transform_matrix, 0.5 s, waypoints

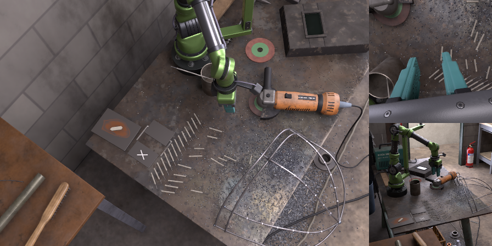R 320 78 195, 1 11 -99, 96 -29 -2, 36. Camera 815 -46 1249, -40 -3 -92, 16 98 -10
matrix: 0.291 0.957 0.011 0.320 0.950 -0.290 0.113 0.078 0.112 -0.022 -0.994 0.195; gripper: 0.036

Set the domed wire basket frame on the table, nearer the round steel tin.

matrix: 0.491 0.801 0.343 0.484 0.692 -0.598 0.405 0.160 0.530 0.039 -0.847 0.204
